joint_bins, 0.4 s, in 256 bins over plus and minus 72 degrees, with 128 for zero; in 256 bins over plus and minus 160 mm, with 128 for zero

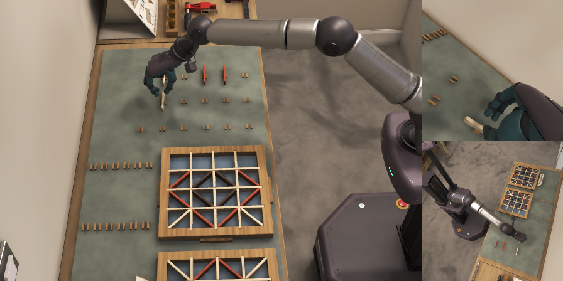R joints 15 54 -5 45 21 44 -27, 785 -172 67, 4 0 -100, 100 0 4, 12, tips 15 33 124, 24 60 125, 7 60 125, -10 40 66, -21 39 59. Torso joints 570. Base. Camera 658 1020 1254, -1 -64 -77, -100 3 -2

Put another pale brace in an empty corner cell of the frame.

128 130 129 131 129 123 126 32 128 128 128 128 128 128 128 128 128 128 128 128 128 128 128 128 128 128 128
